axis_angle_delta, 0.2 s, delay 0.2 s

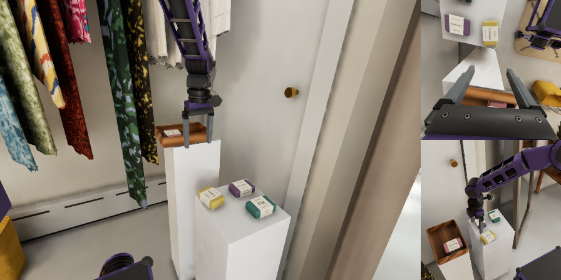R 508 300 829, 0 3 -100, -99 -11 0, 72. Camera 280 -227 1070, 43 82 -38, 89 -45 3

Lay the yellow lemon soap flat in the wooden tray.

position: 1.5 -5.0 -9.0; rotation: 0.27 0.04 0.96 4.4
